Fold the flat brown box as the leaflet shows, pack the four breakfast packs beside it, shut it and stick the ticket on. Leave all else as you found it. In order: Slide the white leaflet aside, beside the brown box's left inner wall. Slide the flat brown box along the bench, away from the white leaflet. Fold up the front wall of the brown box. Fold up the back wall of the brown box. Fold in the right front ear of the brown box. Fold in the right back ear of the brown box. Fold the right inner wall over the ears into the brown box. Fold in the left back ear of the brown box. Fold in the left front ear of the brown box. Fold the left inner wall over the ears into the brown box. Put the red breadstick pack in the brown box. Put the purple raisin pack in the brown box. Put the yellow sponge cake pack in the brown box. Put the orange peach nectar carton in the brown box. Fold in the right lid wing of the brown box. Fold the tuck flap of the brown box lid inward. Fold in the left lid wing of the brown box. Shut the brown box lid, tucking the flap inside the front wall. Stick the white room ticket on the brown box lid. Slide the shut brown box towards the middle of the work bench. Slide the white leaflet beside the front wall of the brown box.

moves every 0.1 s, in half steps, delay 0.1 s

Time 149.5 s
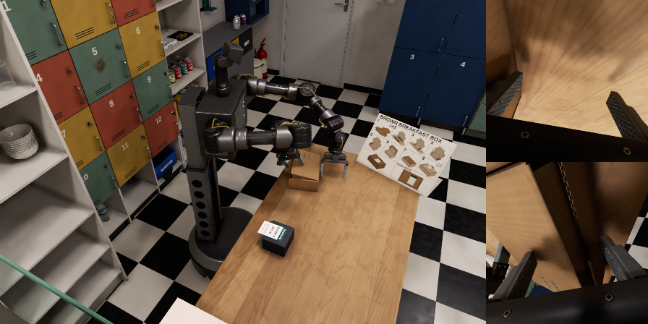C540 R560810603546588514413542527084e553719546 L611821590491587451598500481110e578736669

R498528500
R500518500
R500504500
R498482500
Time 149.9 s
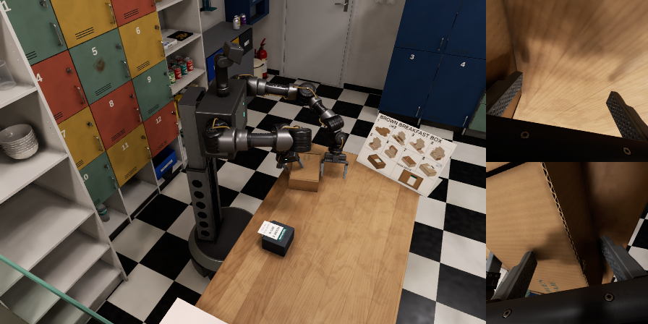C540 R560815603546588514413541527083e553724546 L611822590491587451598500481110e578736669

R494464499e499458512
R494446497e492418515
R493436493e487408509
R495432489
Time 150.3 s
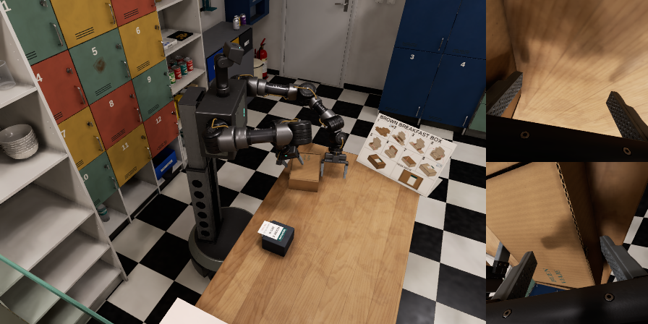C540 R559805603546588514413541527083e552710548 L611822590490587451598500481110e578737669

R495436489
R497462492
R498484496
hold
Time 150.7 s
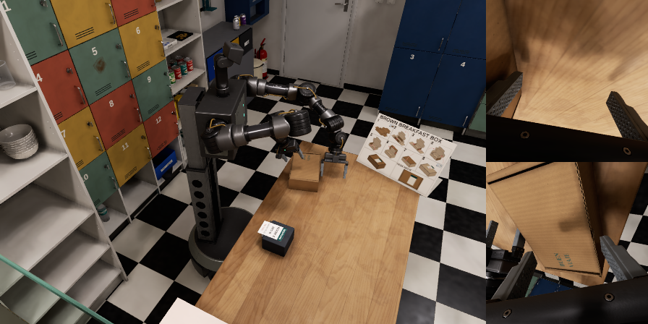C540 R558796601546588514413541527083e550702546 L611822590491587451598500481110e578736669

hold
R532474488507484495495 L505476509500502500500
R562448471515468490490 L510448517
R575444442520460484500 L510420531
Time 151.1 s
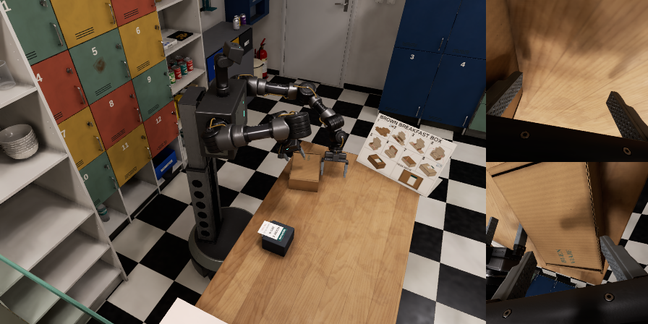C540 R562793600546586520412542522081e549702541 L612819592490587451598500481110e579736670

R564460421520460482494 L501406540e509426559
R544474404519462478500 L500394552
R522484400519464476495e364582321 L493398562502502500481
R494494397519464472500 L475430576510502499500
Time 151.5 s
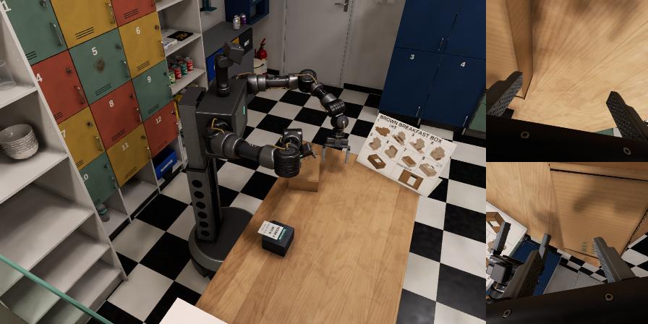C540 R574785582547575546415552503063e527719490 L612797602490587451598500480110e579718684

R474496398520462470493 L456462585518500498463
R455500402522462466500 L445482592523500497500
R453500408523462462494 L443484594525500495467
R469500406523464456500e361540451 L444486598525500495500e483454554
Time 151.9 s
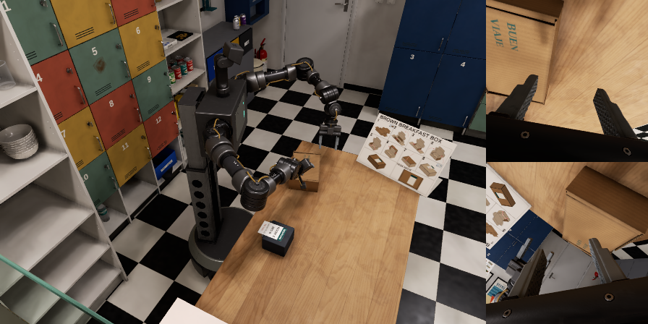C540 R568785564547558566427568492050e502730472 L603792618492592462598500480067e578711695

R494498401524466454493 L444484596525502495476e482456550
R509504392526470453500 L446486596525502497500e478454548
R512512397526474455497 L447488592525500497486
R507526426521480460500 L457488577521500496500
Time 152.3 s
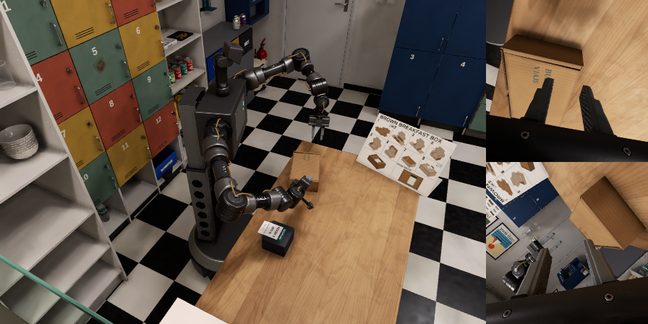C540 R567785543545530584454589492040e480737464 L592788637496597478598500480029e574702706

R502534464514486469500 L467490557514500498500
R501528492508494485500 L482496532508500501500
hold
R502500504502500500500 L500502502502500500500
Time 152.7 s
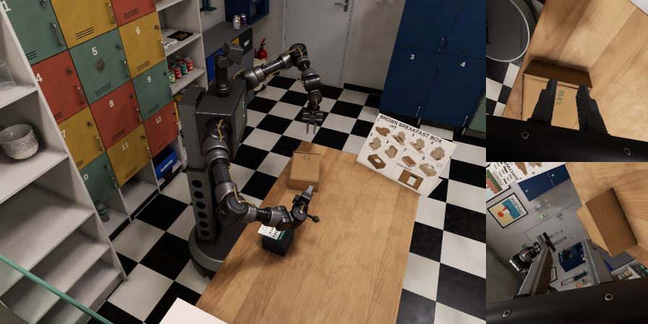C540 R568790535542515590471596498040e480744465 L586787646497599486598500480027e570698712

hold
R498500500500500500500
L498498500 B500500497
B500500487
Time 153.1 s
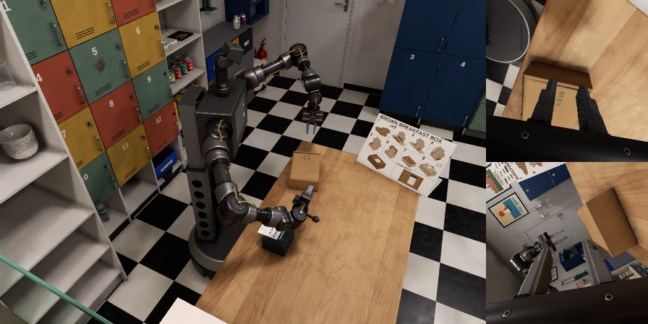C540 R568790535542514590471596498040e480745465 L586787646497599487598500480027e571698711

B500500473
L500500496 B500500458
B500500447
R497500496 B500500436
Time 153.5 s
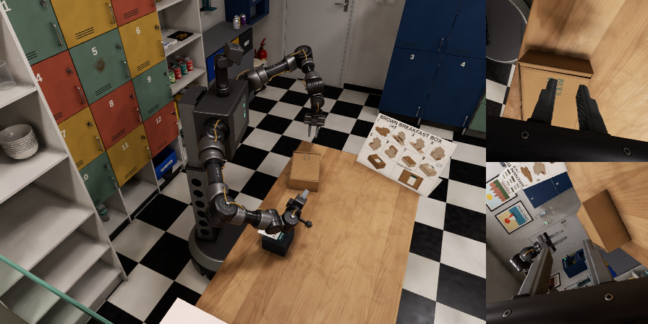C540 R558790523551515585471596501040e463745463 L588787632496599487595500470027e580698698

R496500498 B500500429
B500500425
L498500500 B500500423
B500500425
